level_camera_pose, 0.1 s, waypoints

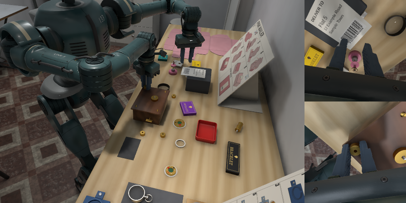R -17 564 797, 0 100 0, 74 0 -67, 18. L 168 511 934, 0 100 0, -98 0 -21, 29. Base. Camera 646, 1 63 77, 100 -2 0
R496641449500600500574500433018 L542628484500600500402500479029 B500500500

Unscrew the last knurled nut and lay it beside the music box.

R496641449500600500580500440000 L542628483 B500501500
